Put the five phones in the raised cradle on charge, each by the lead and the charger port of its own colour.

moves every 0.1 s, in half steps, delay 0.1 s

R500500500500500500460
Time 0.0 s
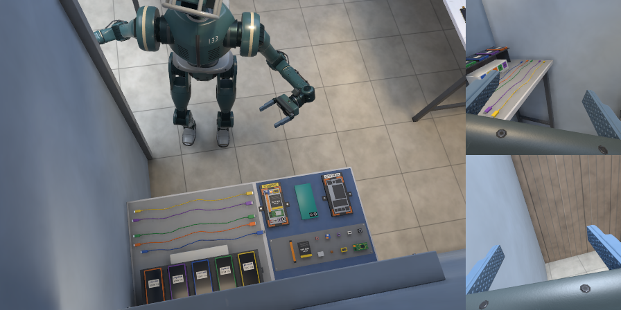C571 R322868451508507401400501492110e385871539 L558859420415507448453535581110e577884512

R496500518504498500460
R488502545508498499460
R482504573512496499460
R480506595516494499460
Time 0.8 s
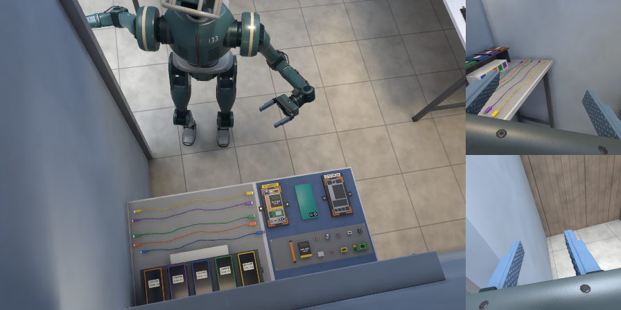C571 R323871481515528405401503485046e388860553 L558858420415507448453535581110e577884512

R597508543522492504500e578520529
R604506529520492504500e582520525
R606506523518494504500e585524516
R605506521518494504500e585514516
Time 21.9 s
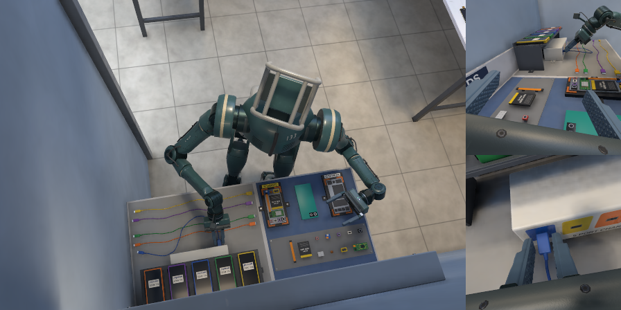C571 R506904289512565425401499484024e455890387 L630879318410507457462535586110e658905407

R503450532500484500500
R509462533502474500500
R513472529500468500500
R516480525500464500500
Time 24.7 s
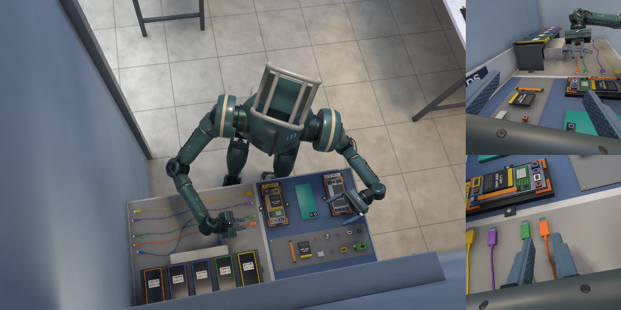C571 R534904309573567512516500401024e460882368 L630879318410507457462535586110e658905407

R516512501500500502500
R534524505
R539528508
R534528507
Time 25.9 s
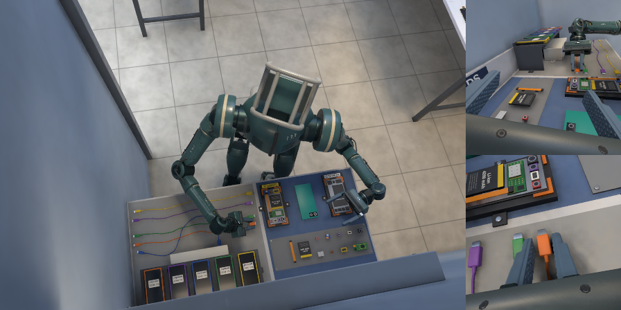C571 R545914311572568512517500401023e465886367 L630879318410507457462535586110e658905407

hold
hold
hold
hold
R492474499500502500500
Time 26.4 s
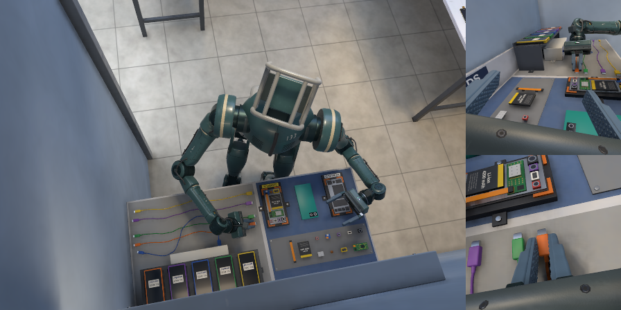C571 R545914311572568513517500401015e466886367 L630879318410507457462535586110e658905407

R484444497500504500500
R472426494500514502500
R464430493500526500500
R459436490500534500500
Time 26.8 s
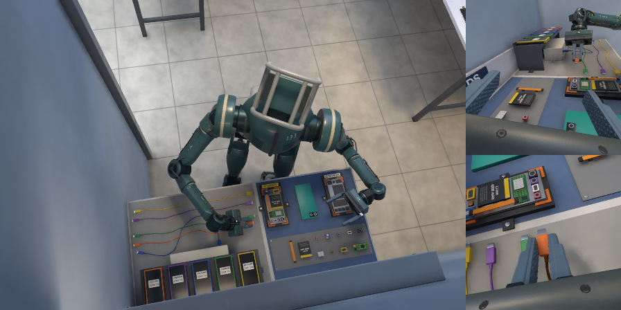C571 R540902310573568507509500400015e462883367 L630879318410507457462534586110e658905407

R455444492502536500500
R453456492500536500500
R449464491500538500500
R443474491500538500500
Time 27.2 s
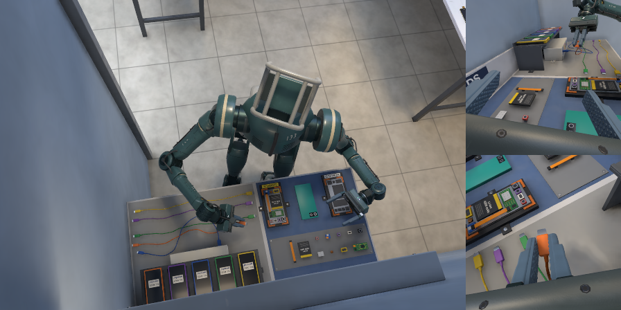C571 R529890308571568484478500402015e450877376 L630879318410507457462535586110e658905407

R437484490500538500500
R433494490500538500500
R429500488500538500500e471488552
R429502488500538500500
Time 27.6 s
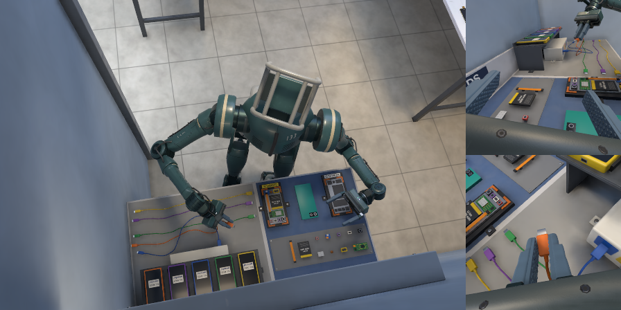C571 R514888305564568464451500413015e442873387 L630879318410507457462535586110e658905407

R429500490500538500500
R429500490500538500500
R431502490500538500500
R433506490502538500500
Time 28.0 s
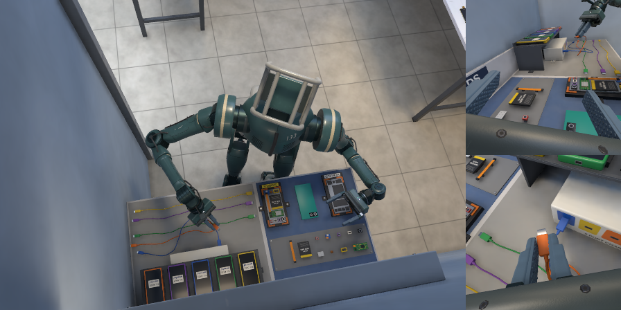C571 R498888303551568447428500431015e437868397 L630879318410507457462535586110e658905407

R437510488502538502500
R443522483500538502500
R452532480500538500500
R464544475500538500500
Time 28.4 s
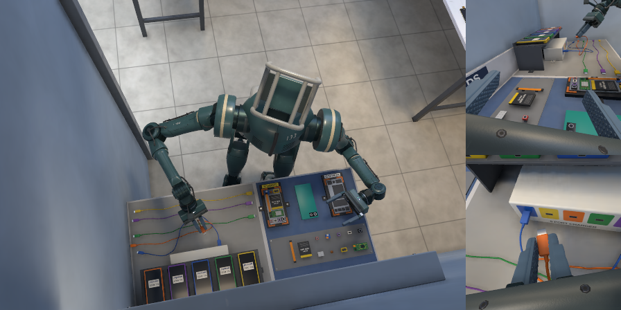C571 R486892300534568435411500454015e435866402 L630879318410507457462535586110e658905407

R474552472500538500500
R487546471500532500500
R495534469500526502500
R498524472500522502500
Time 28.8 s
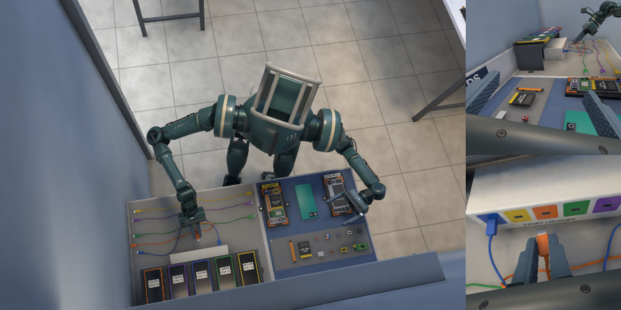C571 R482902293517568429403500477015e440875399 L630879318410507457462535586110e658905407

R502516476500518500500
R501510486500510500500
hold
R500500500
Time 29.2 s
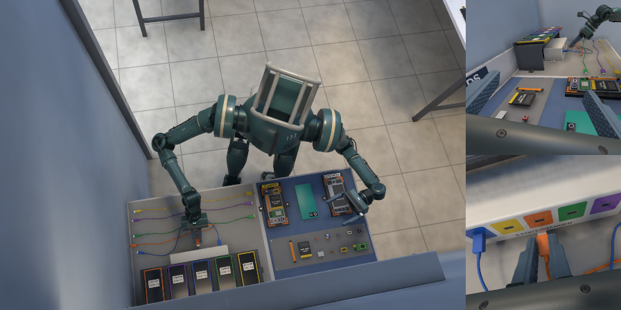C571 R482904290511568427401500485015e443879396 L630879318410507457462535586110e658905407

hold
R500500498
R503498492
R503498486498500500500
R501500486
R501500488
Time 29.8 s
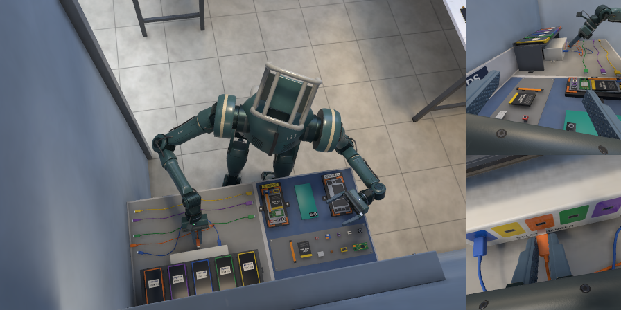C571 R483904288511567427401500485015e444880394 L630879318410507457462535586110e658905407

R503500488
R503500486
R501500490
hold
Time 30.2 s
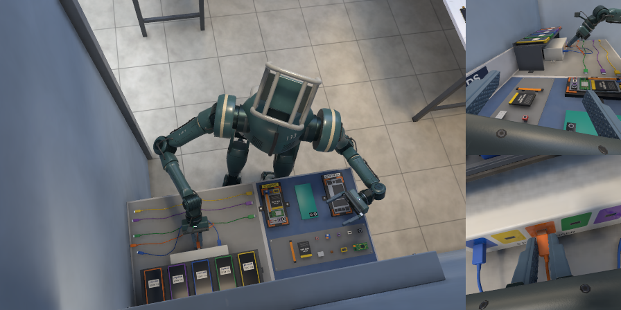C571 R483904286511568427401500485015e445881392 L630879318410507457462535586110e658905407

hold
R501502488
R502502480
R504502476
R504502472
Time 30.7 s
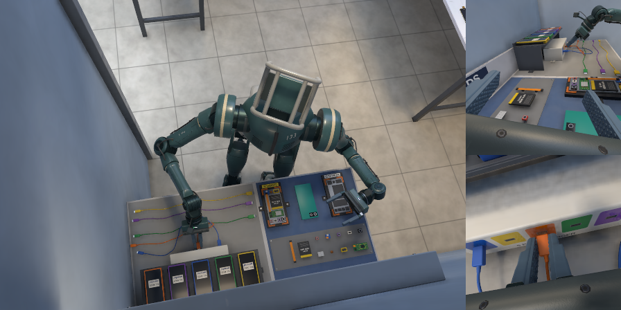C571 R483904285511568428401500485015e446881390 L630879318410507457462535586110e658905407

R502502478
R502502480
R501500490
R500500500
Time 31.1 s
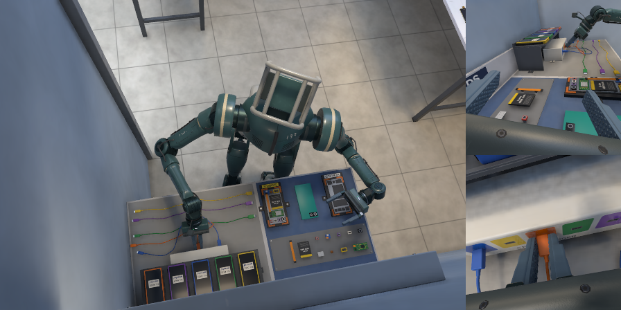C571 R483904284511569428401500485015e446881390 L630879318410507457462535586110e658905407

R500498502
R500498502498500500500
hold
hold
R502498502500500500510
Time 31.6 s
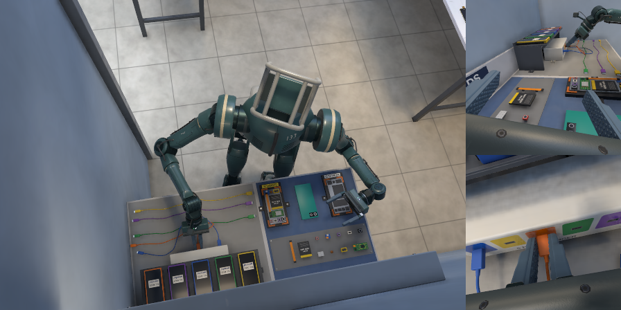C571 R483904284511567427401500485015e446881391 L630879318410507457462534586110e658905407

R500498502500500500509
hold
hold
R499488506
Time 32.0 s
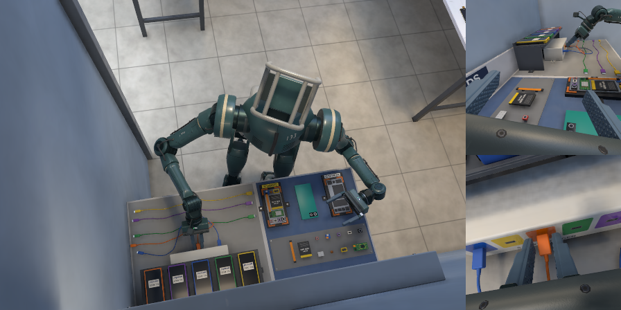C571 R483904284511567427401500485024e446881391 L630879318410507457462535586110e658905407

R500466518500498500500
R507454531500490500500
R517456540500478500500
R525466540500470500500
